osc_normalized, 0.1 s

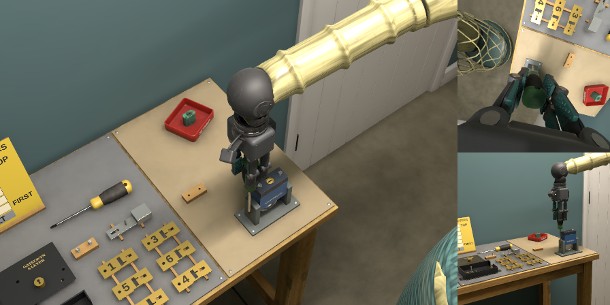R 507 265 208, 0 -1 -100, 95 32 0, 31. Camera -180 530 1262, 57 -18 -80, -31 -95 0

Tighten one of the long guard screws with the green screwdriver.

[-0.012, 0.022, 0.065, 0.000, -0.001, 0.047, 0.70]
